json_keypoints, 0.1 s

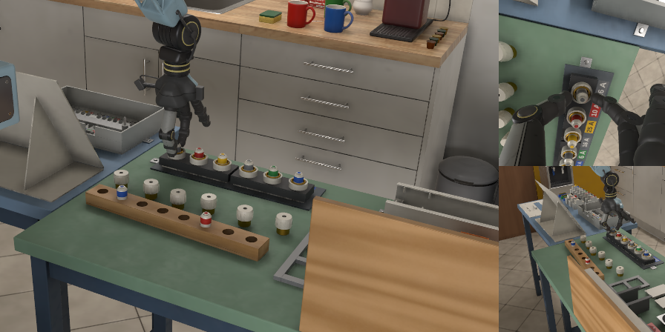R 848 123 67, 4 1 -100, 97 24 4, 34, tips 0 -30 176, 30 119 162, 0 27 179, -30 121 161. Camera -410 -792 742, 79 45 -43, 51 -86 5
{"arm": {"points": [843.3, 121.5, 186.6, 821.9, 116.4, 65.6, 873.8, 129.4, 67.7], "thumb": [0.0, -29.6, 176.2], "index": [30.3, 119.3, 161.6], "middle": [0.0, 27.2, 178.7], "ring": [-30.3, 120.7, 160.7]}}

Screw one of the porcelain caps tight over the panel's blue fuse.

{"arm": {"points": [844.3, 121.2, 186.5, 821.9, 116.3, 65.7, 874.0, 129.3, 67.5], "thumb": [0.0, -29.2, 176.1], "index": [30.3, 123.9, 157.3], "middle": [0.0, 26.8, 178.6], "ring": [-30.3, 124.0, 158.0]}}
